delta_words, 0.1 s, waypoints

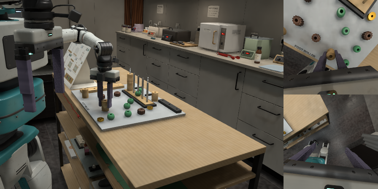R -231 219 607, 0 100 0, -18 0 -98, 128. L -159 441 1135, 0 100 0, 92 0 -38, 34. Base. Camera 493, 1 32 95, 100 -3 0

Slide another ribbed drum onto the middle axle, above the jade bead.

R near 1 L right 20 up 46 away 26 tipaway 0 close 34 B500500500
